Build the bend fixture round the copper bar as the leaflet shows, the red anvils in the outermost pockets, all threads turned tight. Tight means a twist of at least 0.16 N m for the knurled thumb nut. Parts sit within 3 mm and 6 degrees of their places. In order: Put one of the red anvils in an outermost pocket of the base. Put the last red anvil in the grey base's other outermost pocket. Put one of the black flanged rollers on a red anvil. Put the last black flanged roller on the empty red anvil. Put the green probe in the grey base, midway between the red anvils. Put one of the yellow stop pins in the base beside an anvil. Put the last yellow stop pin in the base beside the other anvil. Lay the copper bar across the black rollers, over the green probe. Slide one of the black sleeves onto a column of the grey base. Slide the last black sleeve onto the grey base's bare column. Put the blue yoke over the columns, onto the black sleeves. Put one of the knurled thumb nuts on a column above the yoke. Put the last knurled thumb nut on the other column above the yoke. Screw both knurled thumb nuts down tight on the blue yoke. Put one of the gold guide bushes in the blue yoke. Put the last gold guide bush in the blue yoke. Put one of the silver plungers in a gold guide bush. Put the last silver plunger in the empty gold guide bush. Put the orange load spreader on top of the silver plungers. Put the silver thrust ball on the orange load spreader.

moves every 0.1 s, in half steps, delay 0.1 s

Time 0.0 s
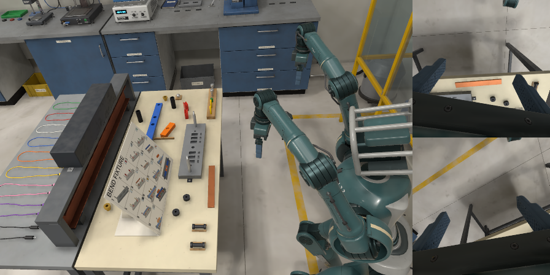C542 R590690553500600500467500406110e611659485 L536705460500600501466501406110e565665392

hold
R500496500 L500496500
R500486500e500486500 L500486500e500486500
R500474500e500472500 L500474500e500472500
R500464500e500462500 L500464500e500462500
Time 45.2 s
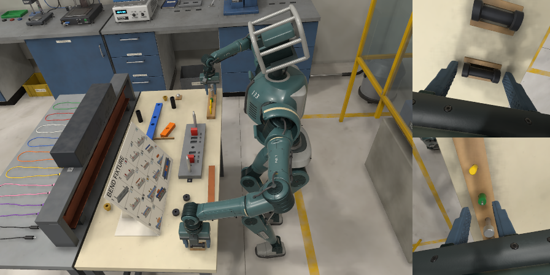C542 R484754628499600499400500506036e552691661 L468773396499600500600501494074e539693392

hold
L500500500500502500460
L500500500500502500460
L500500500500500500460
L500500500500500500460
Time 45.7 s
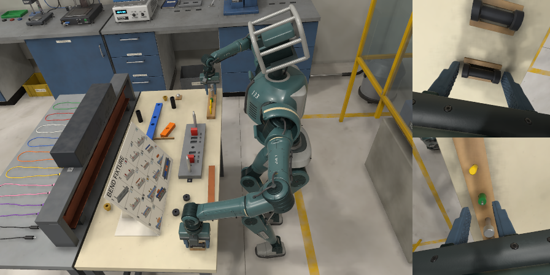C542 R484754628499600499400500506036e552691661 L468774396499600500600501493060e539693392

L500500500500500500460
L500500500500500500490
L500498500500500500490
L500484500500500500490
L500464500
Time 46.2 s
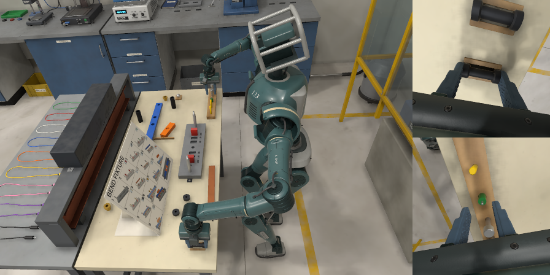C542 R484754628500600499400500506036e552691661 L468773396499600500600501494055e540693392

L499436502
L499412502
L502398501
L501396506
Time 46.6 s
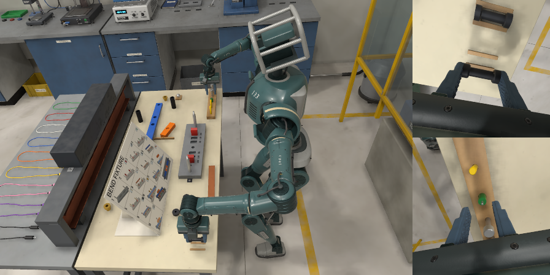C542 R484754628499600499400500506036e552691661 L468758396499600500600501494055e544694392

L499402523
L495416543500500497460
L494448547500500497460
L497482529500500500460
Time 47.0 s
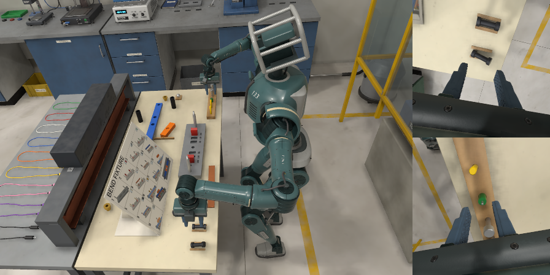C542 R484754628499600499400500506036e552691661 L467737403499600500600501494036e541692392

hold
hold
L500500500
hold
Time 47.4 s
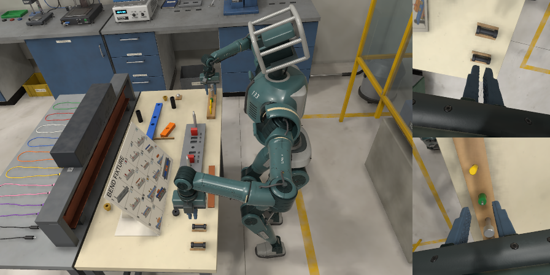C542 R484754628499600499400500506036e552691661 L467737405499600500600501494000e541692392

L500500500500500500540
L501512496500500500540
L501528490500500500540
L503552481500500500540
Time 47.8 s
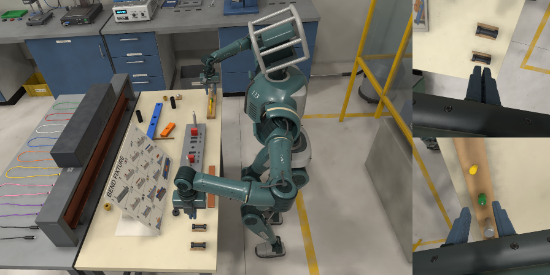C542 R484754628499600499400500506036e552691661 L467738404499600500600501494012e542692392

L505574473500500500540
L504588470500500500540
L503590471500502500540
L502570478
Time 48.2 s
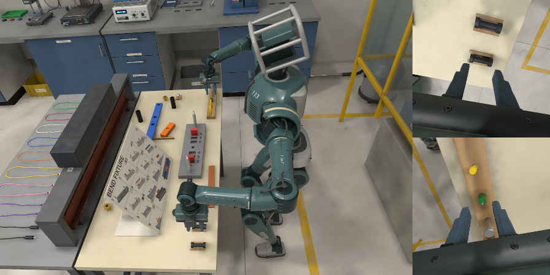C542 R484754628499600499400500506036e552691661 L468755399500600500600500494048e543694392

L502546488
L501524496
hold
hold
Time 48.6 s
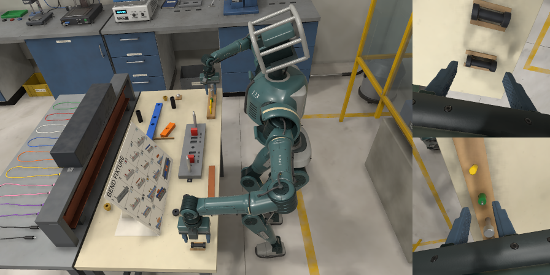C542 R484754628499600499400500506036e552691661 L469764396500600500600500493075e542694392

hold
hold
L500508500
L500518500500498500500
L500532500
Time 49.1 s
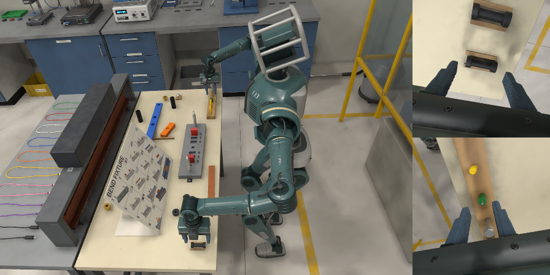C542 R484754628499600499400500506036e552691661 L469766396499600500600501494075e542694392

L500540500
L501534498
L501522498
L500510500
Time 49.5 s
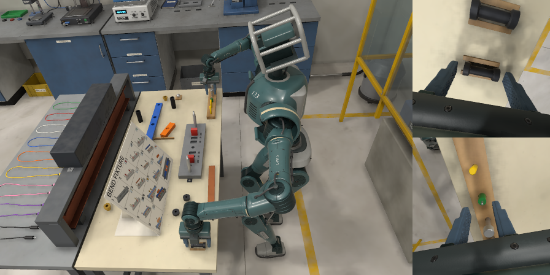C542 R484754628499600499400500506036e552691661 L469773396499600500600501494075e540694392

hold
hold
L500500500502500501460
L500500500502500501460
L500500500500500500460
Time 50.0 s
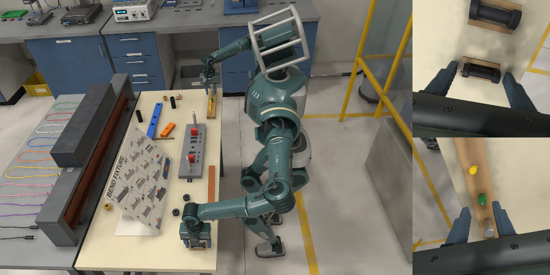C542 R484754628499600499400500506036e552691661 L469773396499600500600501494070e540694392

L500500500500500500460
L500500500500500500460
L500500500500500500490
L500492500500500500490
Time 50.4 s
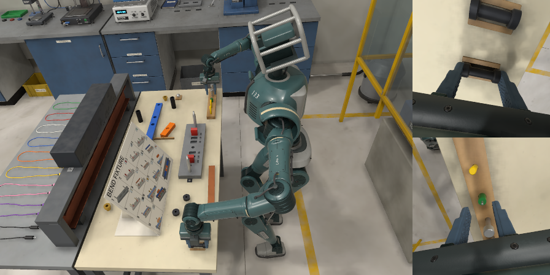C542 R484754628499600499400500506036e552691661 L469773396499600500600501494055e540694392

L500476500500500500490
L500450500
L500422500
L500404500
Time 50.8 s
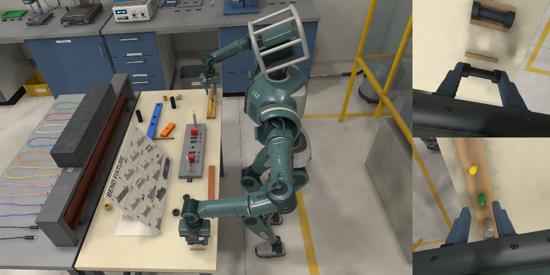C542 R484754628500600499400500506036e552691661 L469763396499600500600501494055e543694392

L500398503
L498398514
L496406533
L494424557
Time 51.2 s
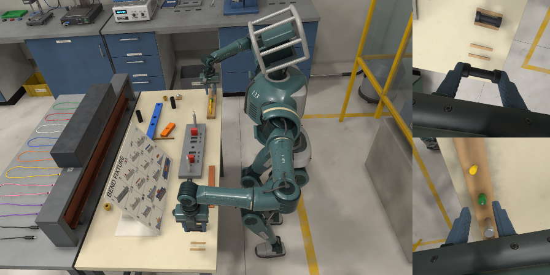C542 R484754628499600499400500506036e552691661 L468741399499600500600501494055e543693392

L492452582
L489474598
Re500502500 L489492603e460476508
L489498603500500500500
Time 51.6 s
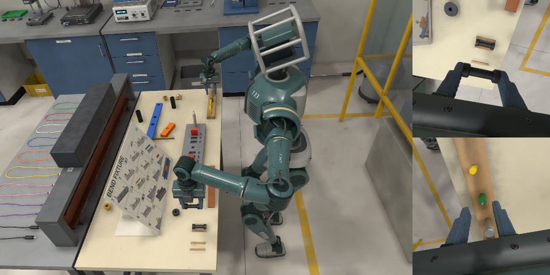C542 R484754628499600499400499506036e552692661 L466734420499600500600501494055e536689393

L489498603
L490502606
L488500605
L488500605e436466530
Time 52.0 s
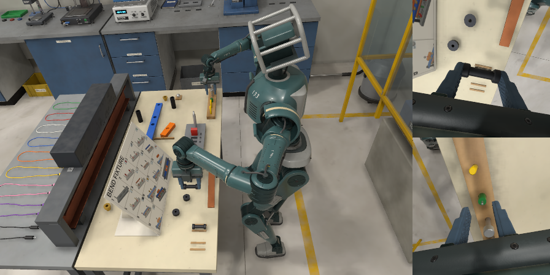C542 R484754628499600499400500506036e552692661 L464734443499600500600501494055e524684397

L488500605
L488498602
L489500603
L488500605
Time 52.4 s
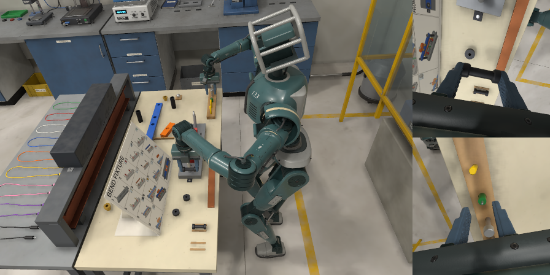C542 R484754628499600499400500506036e552692661 L461734466499600500600501494055e508677407

L488498605
L488500605e434474570
L489504603500498500500
L490518596
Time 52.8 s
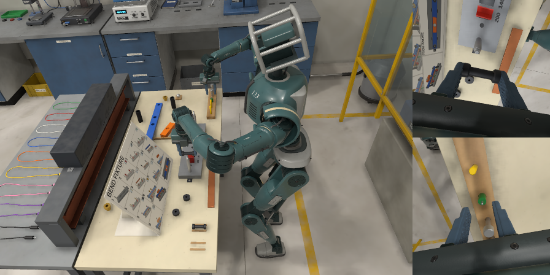C542 R484754628499600499400499506036e552692661 L459734489500600500600500495055e493672422

L489540588
L490562568
L495580540
L499576517
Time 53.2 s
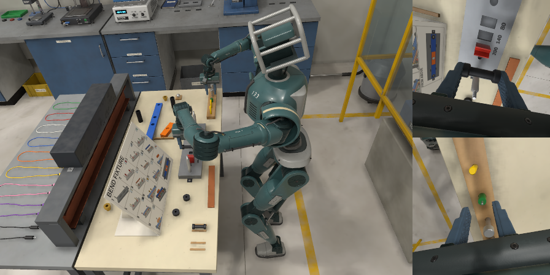C542 R484754628500600499400500506036e552692661 L457747504500600500600500495055e483677435

L499556504e491520511
L498532499
hold
hold
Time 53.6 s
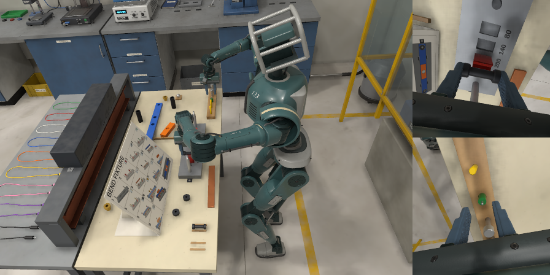C542 R484754628500600499400500506036e552692661 L457755505500600500600500495055e482680437

hold
L500500500
L502504501
L503510500
L503514500
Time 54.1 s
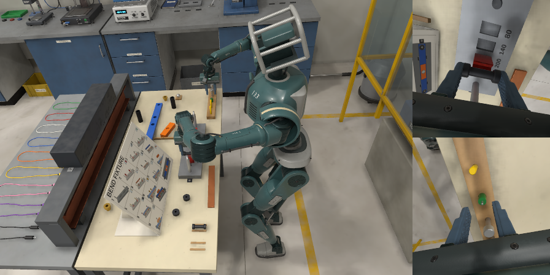C542 R484754628499600499400500506036e552692661 L457756505499600500600501495055e482681437

L503514500
L502514501
L500512500500502500500
L498508499
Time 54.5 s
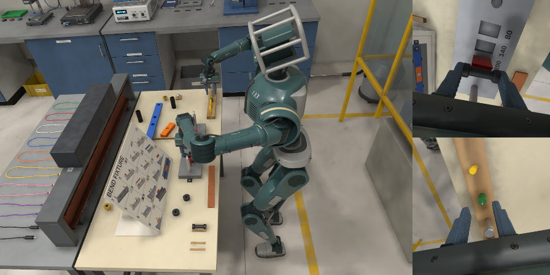C542 R484754628499600499400500506036e552692661 L458759505500600500600500495055e481682437

hold
L500502500
hold
hold
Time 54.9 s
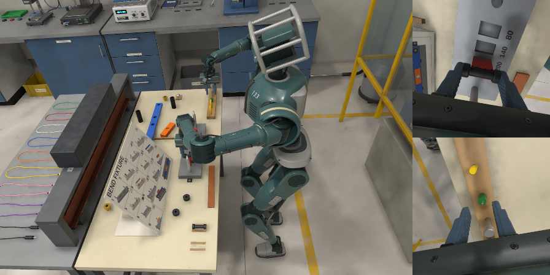C542 R484754628499600499400500506036e552692661 L458760505499600500600501494055e481682437

hold
L500502500500500500515
hold
hold
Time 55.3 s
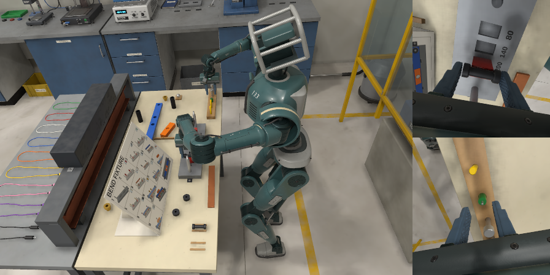C542 R484754628500600499400500506036e552692661 L458760505499600500600501494069e481682437

hold
L500492500
L500478500
L500456500
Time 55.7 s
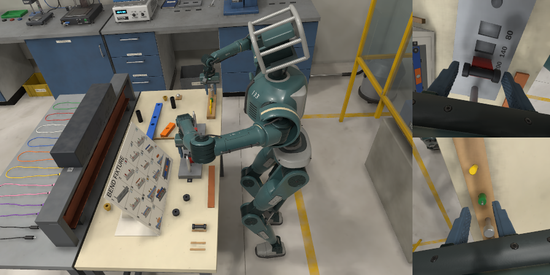C542 R484754628500600499400500506036e552692661 L458758505499600500600501494070e482681437

L501434498
L503420484500500500504
L505412465
L509424440
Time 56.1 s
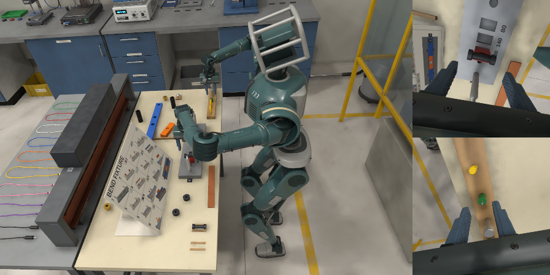C542 R484754628499600499400500506036e552692661 L458741501499600500600501494074e486674432

L511450415e553482430
L514476399e563496422
L514490392
L514498392
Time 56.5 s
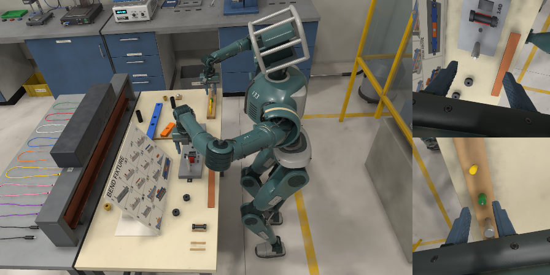C542 R484754628500600499400500506036e552692661 L461734480499600500600501494074e499674415

L513502391
L514502392
L514500392
L514500392
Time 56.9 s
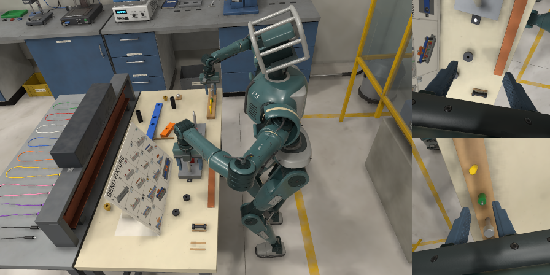C542 R484754628499600499400500506036e552692661 L464734456499600501600501494074e516680401

L514500392e575526463
L514502392e571526471
L513504394e566528477
L512520398
